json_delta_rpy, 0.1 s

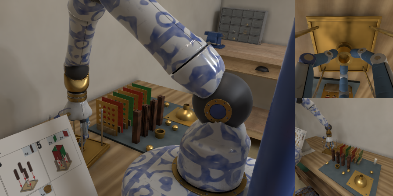R 520 -61 55, 1 2 -100, 94 -35 0, 29, tips 0 -23 146, 20 12 146, -19 11 146. Base. Camera -53 478 542, 47 -80 -39, -85 -53 6

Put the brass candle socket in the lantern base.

{"arm": {"position": {"x": 0.1, "y": 0.1, "z": -3.0}, "grip": 0.10}}
